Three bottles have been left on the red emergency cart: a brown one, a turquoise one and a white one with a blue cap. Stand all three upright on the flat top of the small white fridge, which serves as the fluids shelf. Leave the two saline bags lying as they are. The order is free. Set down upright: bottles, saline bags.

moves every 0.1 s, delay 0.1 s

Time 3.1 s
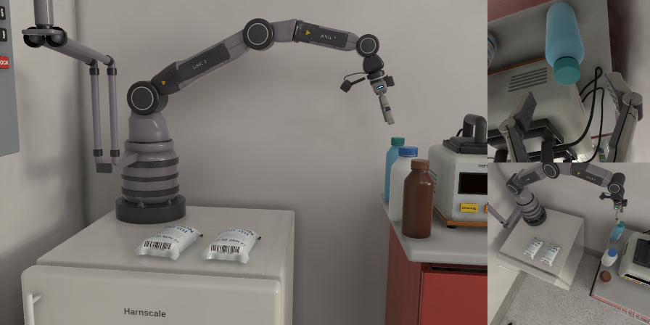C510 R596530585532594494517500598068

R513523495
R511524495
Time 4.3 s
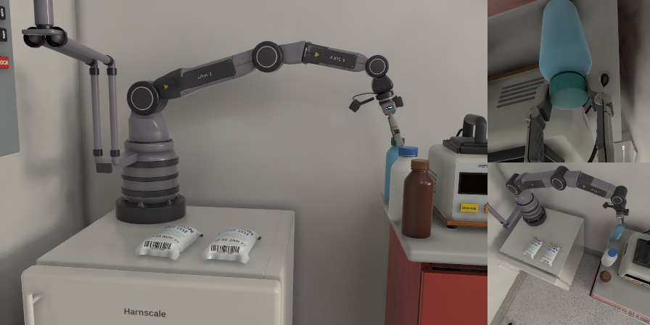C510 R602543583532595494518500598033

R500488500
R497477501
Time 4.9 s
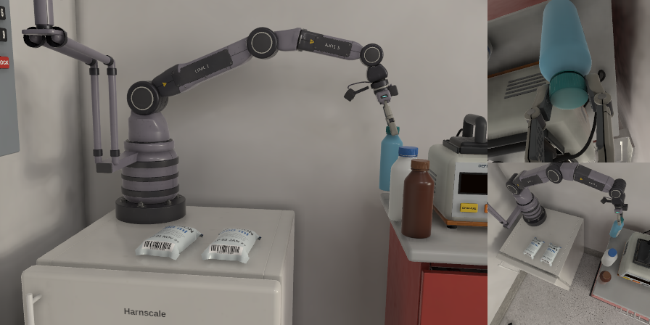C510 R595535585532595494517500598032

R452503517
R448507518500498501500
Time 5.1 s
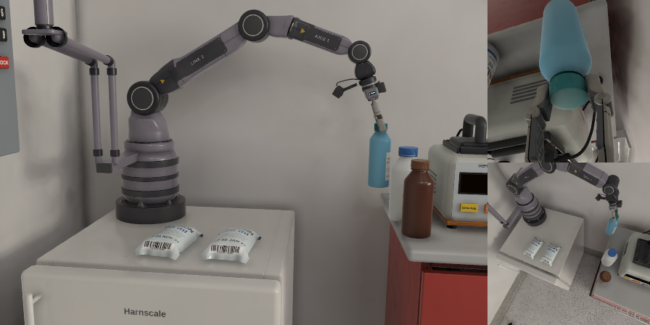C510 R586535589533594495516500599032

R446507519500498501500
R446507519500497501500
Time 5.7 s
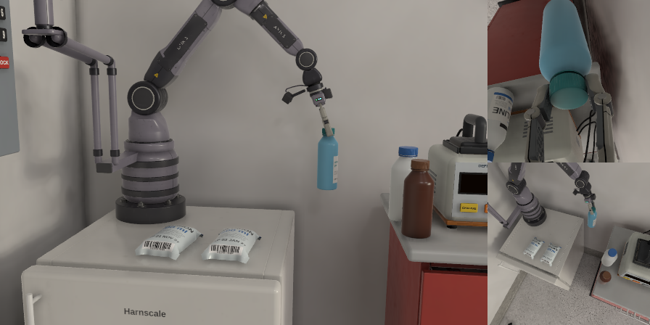C510 R553540601533594496511500599032

R448507518500496500500
R450508518501496500500
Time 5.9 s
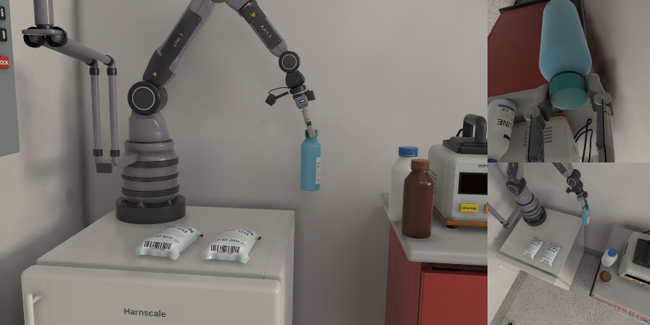C510 R542541605533594497509501600032

R454509516501496501500
R460513514500496501500
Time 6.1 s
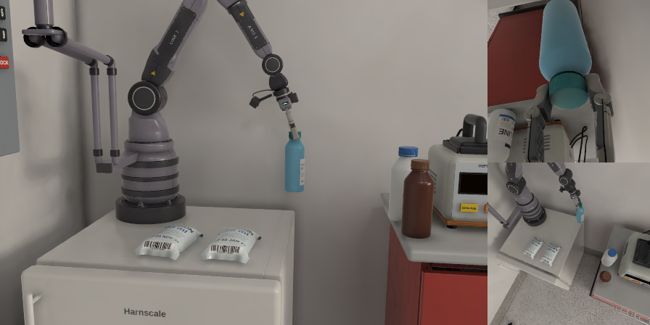C510 R532543608533594498506500600032

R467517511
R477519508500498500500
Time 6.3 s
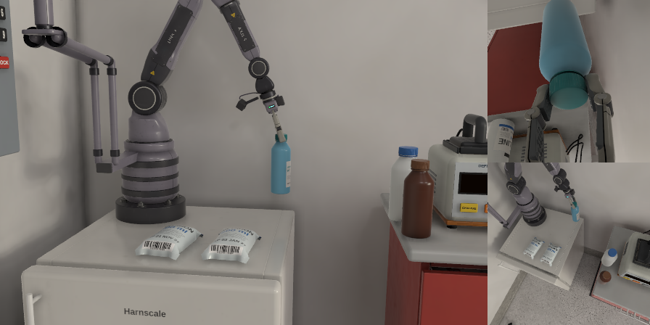C510 R524546611533594499503500600032

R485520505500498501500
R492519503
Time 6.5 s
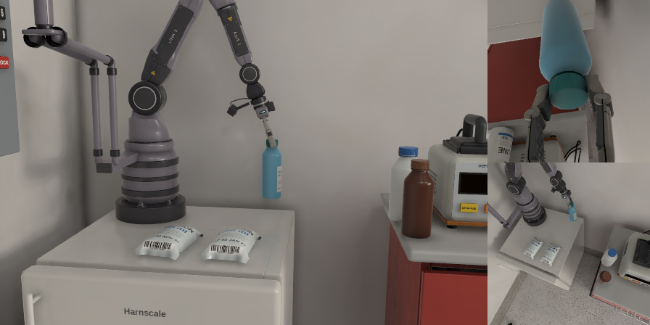C510 R520551613533594500502500600017

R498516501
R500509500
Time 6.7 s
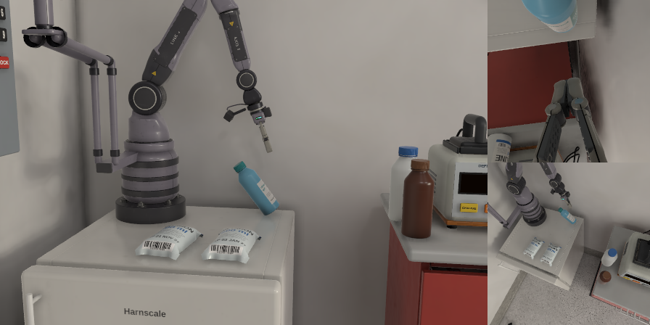C510 R518555613532595500501500600000

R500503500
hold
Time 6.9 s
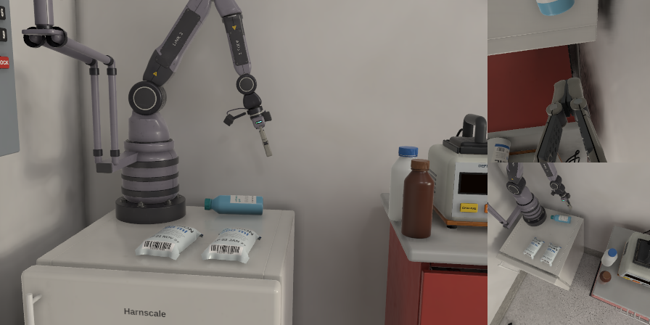C510 R518556613532595500501500600000

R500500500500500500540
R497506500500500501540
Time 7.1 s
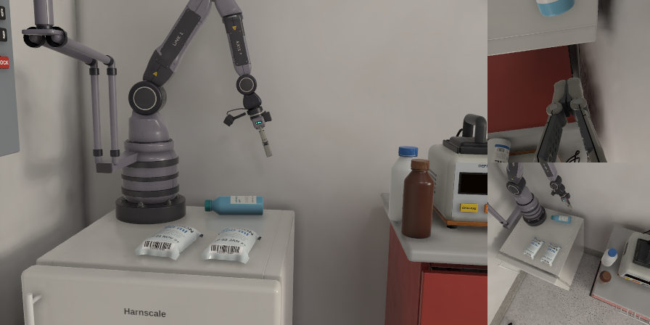C510 R518556613532595500501500600000

R492515501500500502540
R487525502500500504540
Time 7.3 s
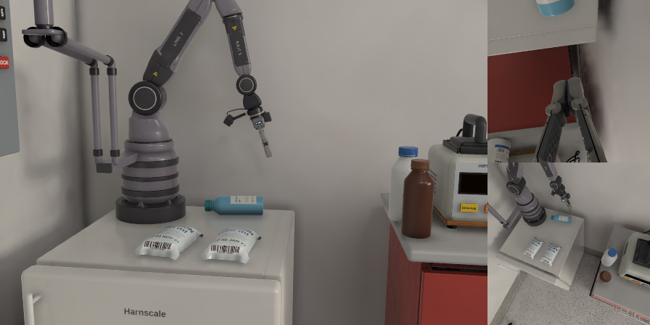C510 R517558613531595500501500600006

R483532502500501505540
R481534502500501506540
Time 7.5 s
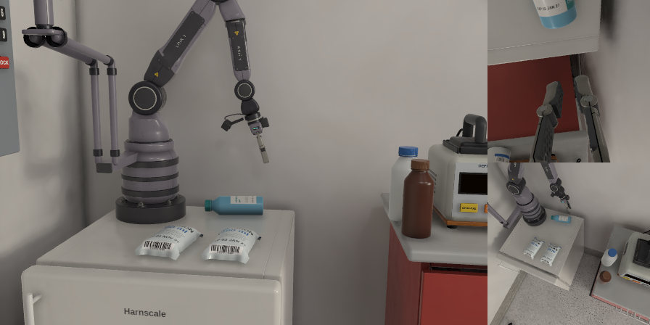C510 R515564614528596500501500600022

R481534502500500506540
R483530502500500506540
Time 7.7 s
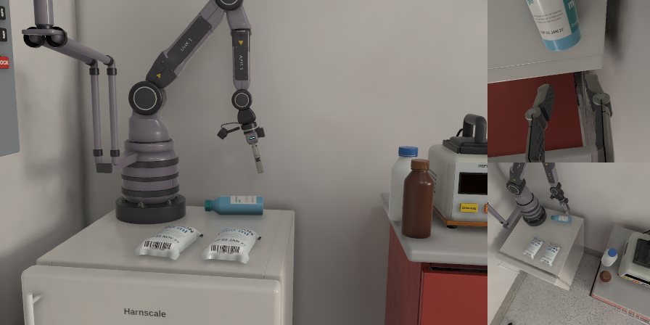C510 R510571614524597500502500600040

R486526502500501505540
R490520502500501504539
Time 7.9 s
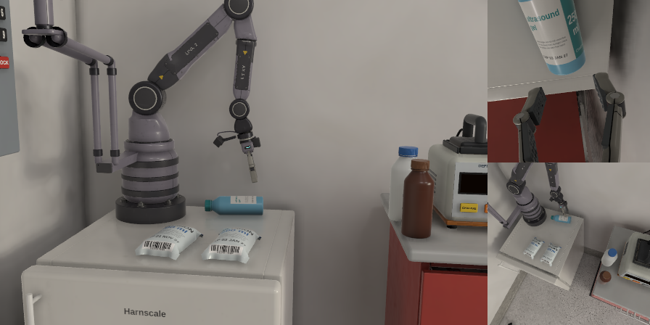C510 R507577615520598499502500600058

R492516501
R495509501
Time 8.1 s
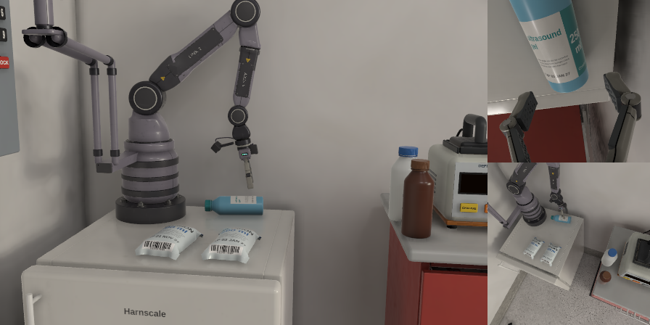C510 R505581615518598499502500600075

hold
R500500500
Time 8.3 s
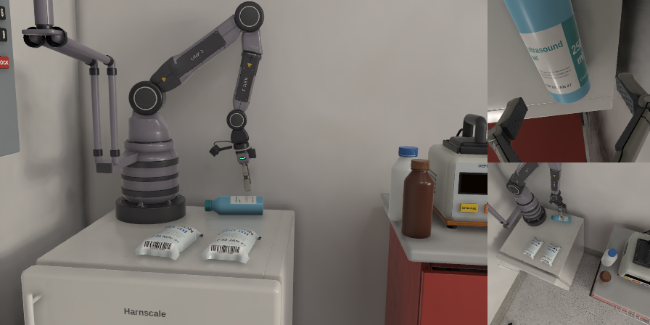C510 R504583615518598499502500600092

hold
R500501500
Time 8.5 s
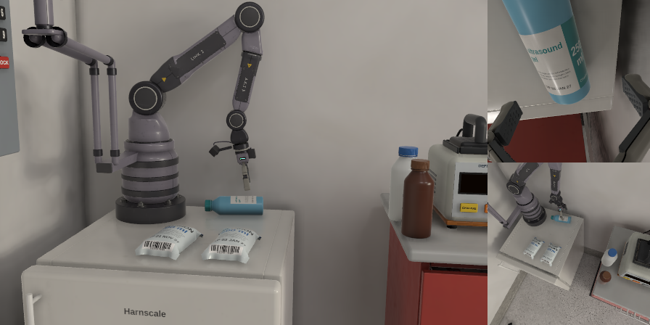C510 R504583615518598499502500600092

R496509498500499500500
R492518497
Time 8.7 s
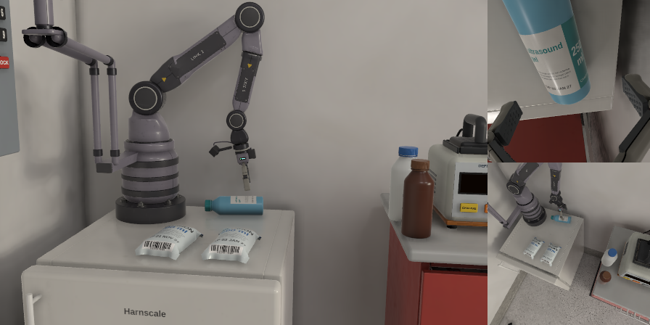C510 R504584615518598499502500600092

R489525496
R489528496500499500500
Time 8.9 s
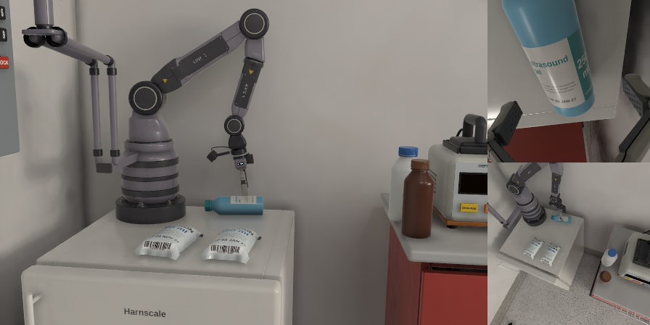C510 R501590614518598500502500600092

R491524497
R494518499
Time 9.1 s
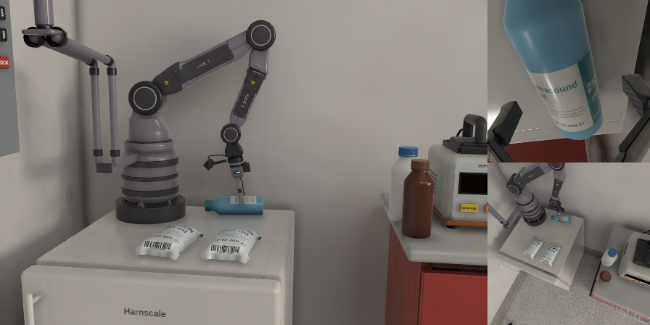C510 R499595613517598500501500600092

R497511500
hold
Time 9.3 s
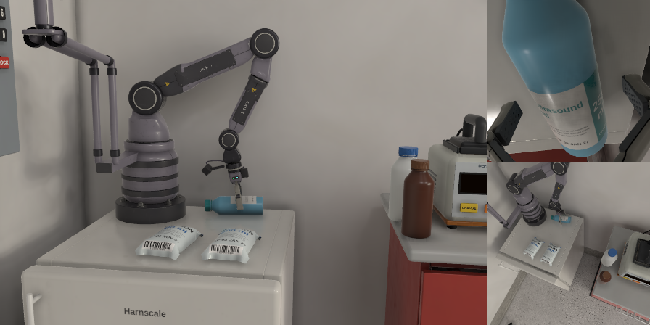C510 R498598613517598500501500600092

hold
R500500500500500500460
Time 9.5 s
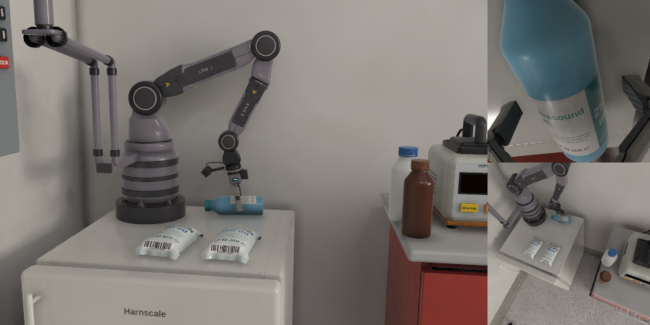C510 R499598613518598500501500600092

R500500500500500500460
R500500500500500500460
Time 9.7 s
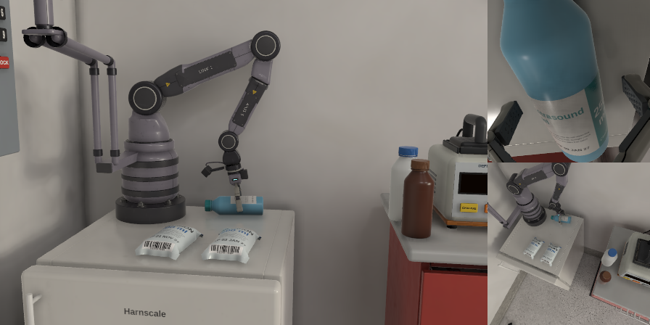C510 R499598613517598500501500600088

R500500500500500500460
R500500500500500500460
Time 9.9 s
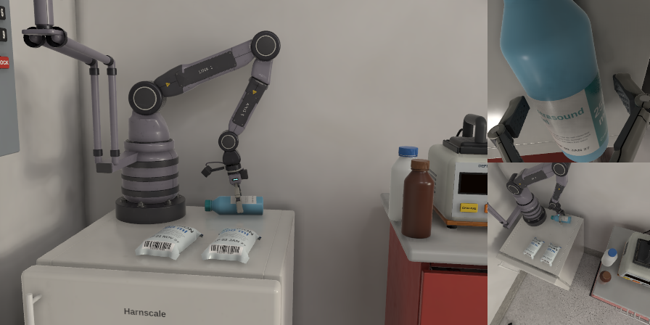C510 R499598613518598500501500600072

R500500500500500500460
R500500500500500500460
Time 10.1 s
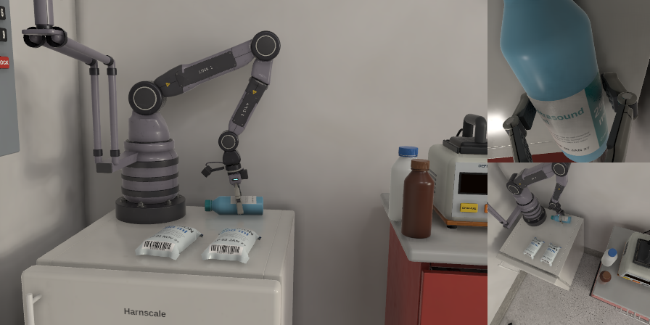C510 R499598613518598500501500600055

R500500500500500500490
R500500500500500500490
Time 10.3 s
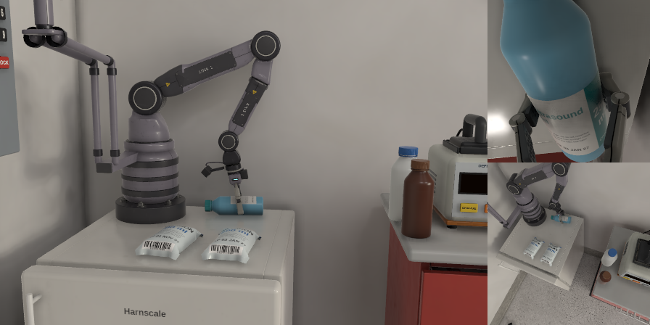C510 R499598613518598500501500600054

R500500500500500500490
hold
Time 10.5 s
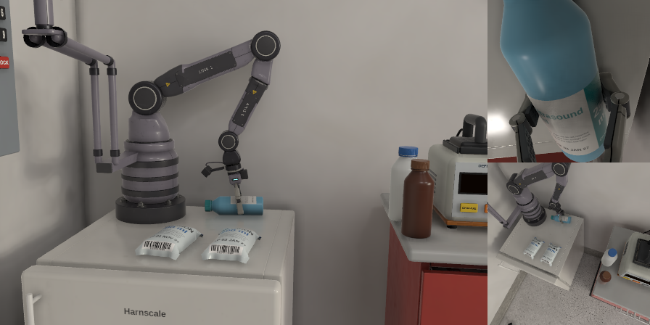C510 R499598613518598500501500600054

hold
R504492500500500503500
R508484500500500507500
R509483500500500512500
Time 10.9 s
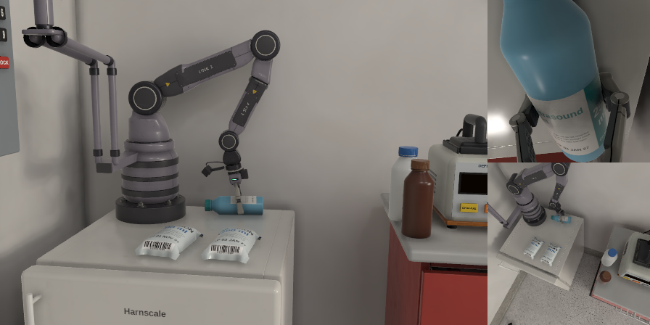C510 R500596613515599500501500600054

R506486500500500516500
R505488500500500518500
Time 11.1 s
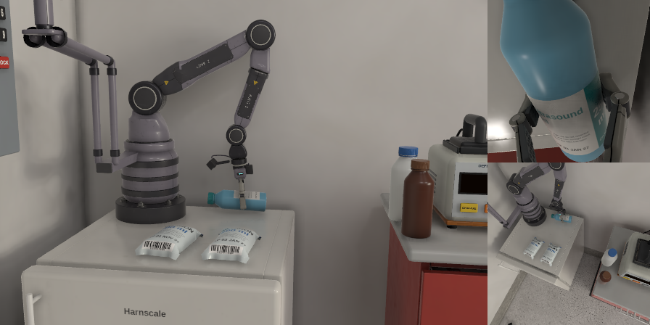C510 R501593613505600500501500600054

R505489500500500518500
R505489500500500518500
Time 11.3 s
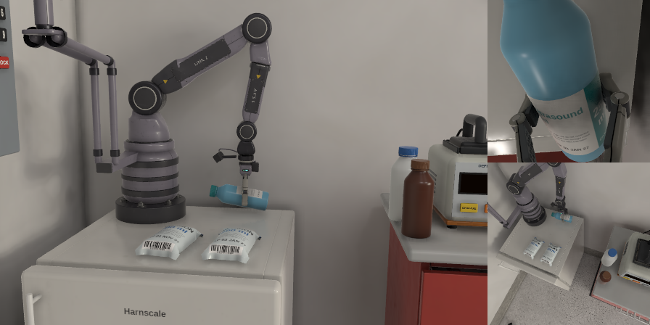C510 R502590613491600500501500600054

R506489500500501519500
R506490500500501519500
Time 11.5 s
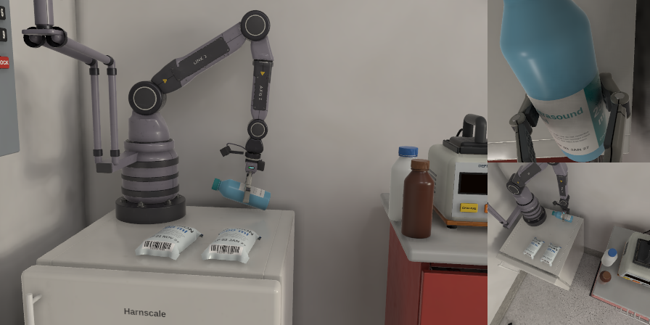C510 R504588613478598500501500600054

R505491500500501519500
R505491500501503518500
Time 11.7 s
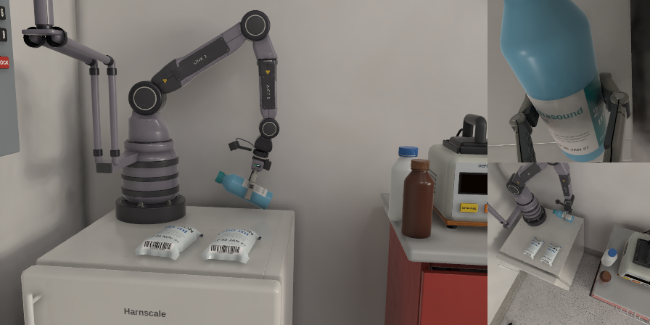C510 R505586613465594500502500600054

R505492500501506517500
R505493500501508517500
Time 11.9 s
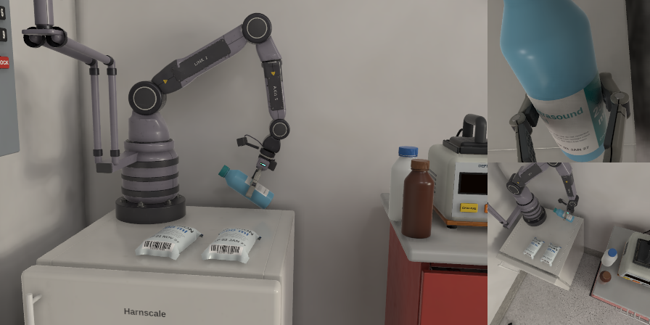C510 R506584613453588502505500600054

R505493500501509516500
R506492500502509516500
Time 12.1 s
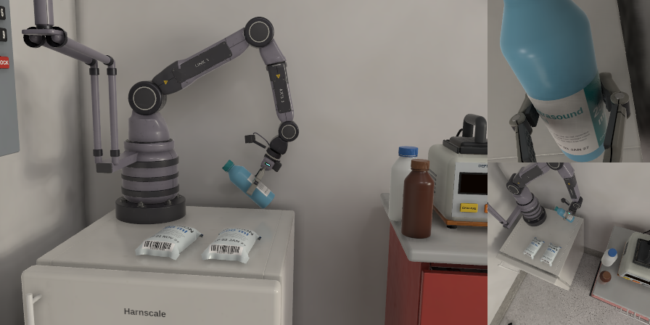C510 R507583613443582506511500599054

R506492500503509516500
R507493500503509516500
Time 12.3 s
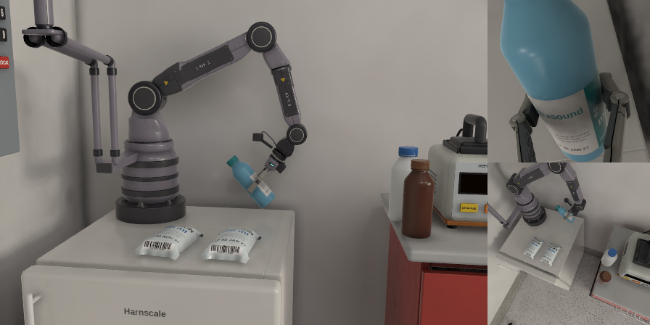C510 R508581613435575512517500598054

R508494500504509516500
R508495500504509516500
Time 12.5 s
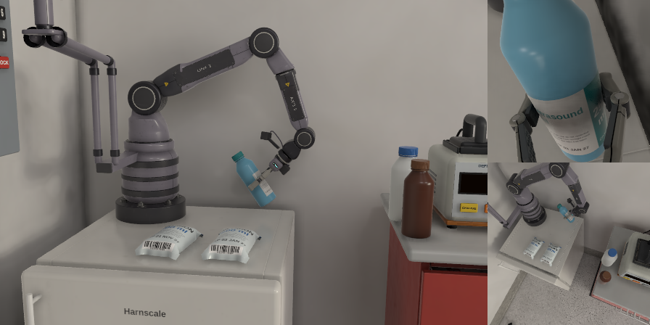C510 R510580613427566518524500597054

R507495500505509516500
R507496501505509516500
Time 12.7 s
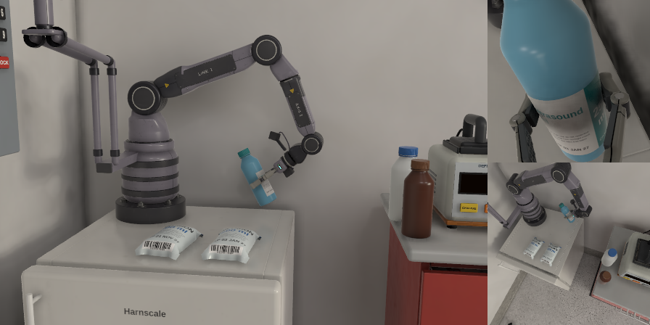C510 R512579613422557525530500595054

R507497500505509515500
R507498501506508515500
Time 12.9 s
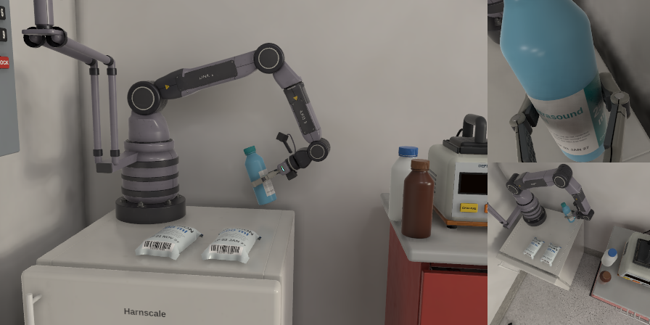C510 R513578613418546532537500593054

R507499501507509515500
R508501500507510514500
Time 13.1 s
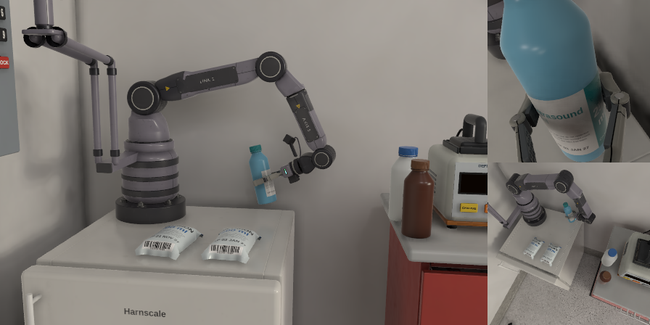C510 R515578614415535539542500591054

R508503500507510512500
R507508500505507509500
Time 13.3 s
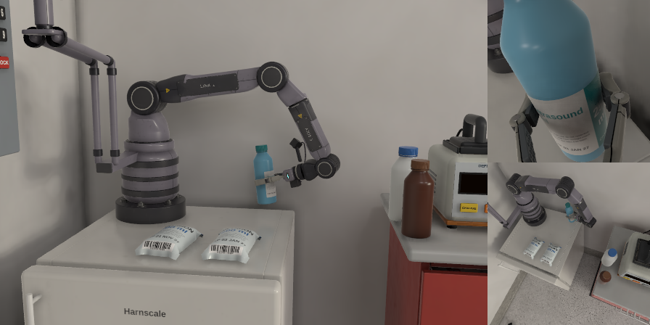C510 R516578613415525547549500587054

R504510500503504505500
R502507501501502502500
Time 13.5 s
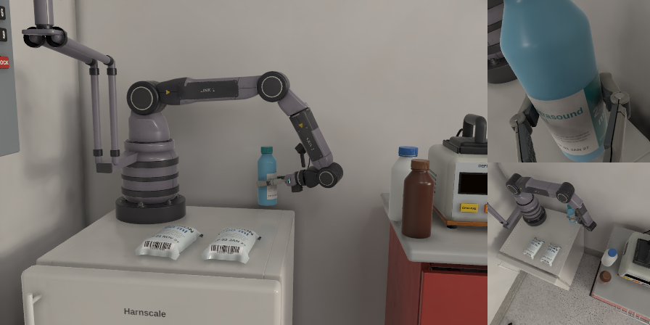C510 R518580614416518552553500585054

hold
R500500500
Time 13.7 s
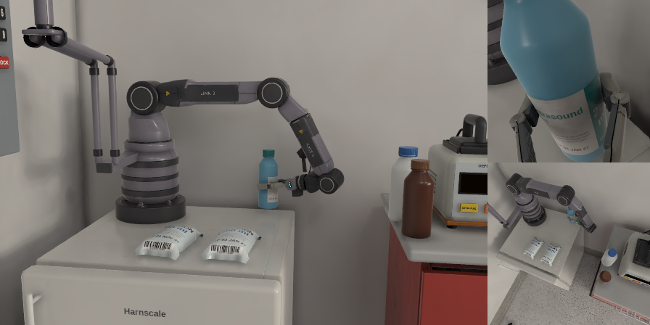C510 R518581614417517553554500584054

hold
R500501500
R500506500
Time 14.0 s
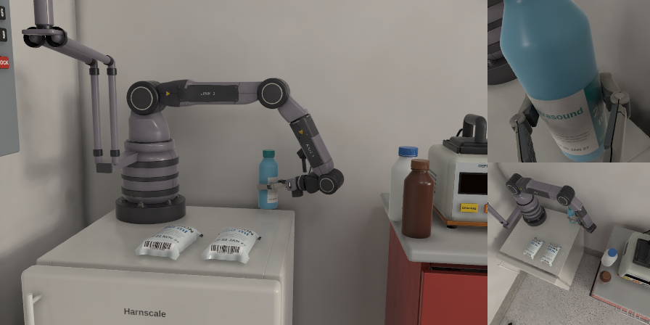C510 R518582614417517553554500584054

R500511500
R500512500
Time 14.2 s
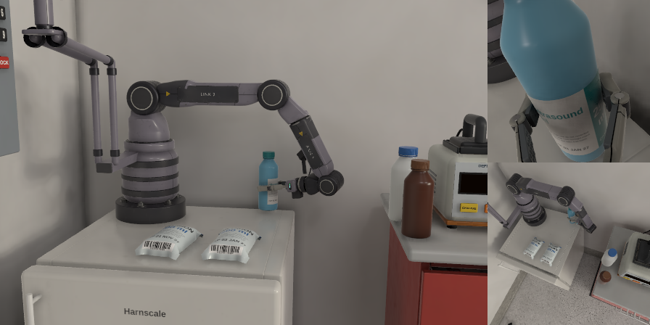C510 R518584614417517553554500584054

R500512500
R500509500
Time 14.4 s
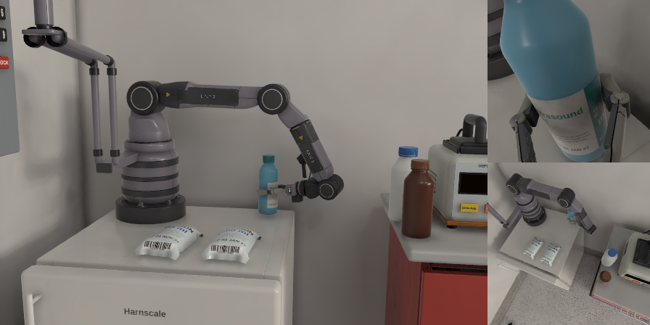C510 R518586614417517553554500584054

R500506500
R500504500
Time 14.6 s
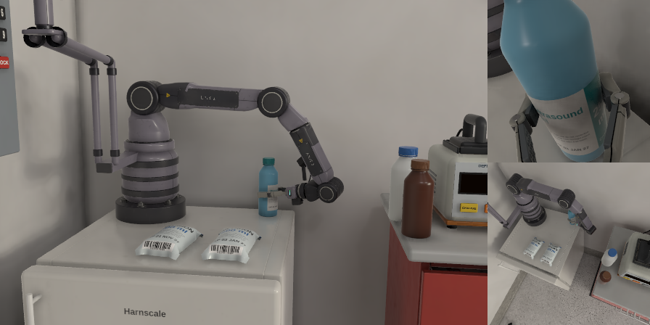C510 R518587614417517553554500584054

hold
hold
R500502500499500500538
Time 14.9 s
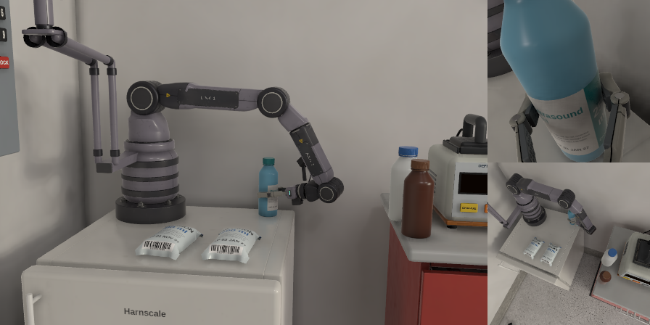C510 R518587614417517553554500584054

R500500500
hold
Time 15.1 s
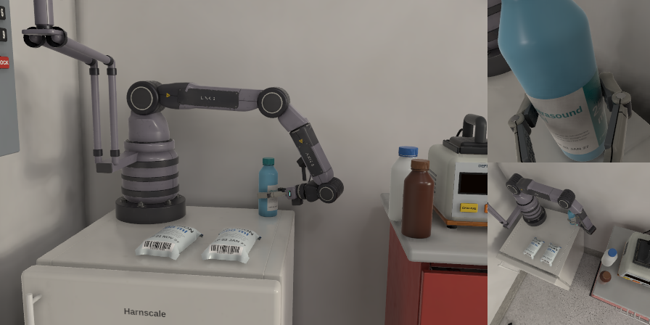C510 R518587614417517553554500584062

hold
hold
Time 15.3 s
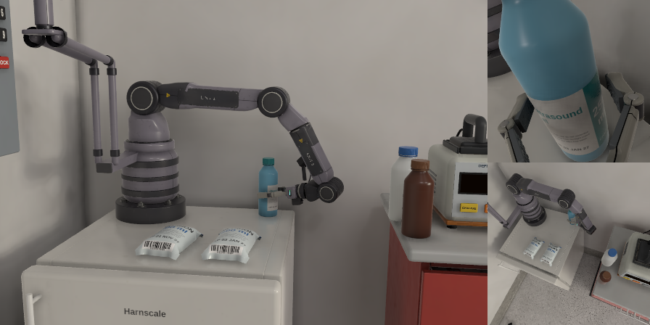C510 R518587614417517553554500584078

hold
hold
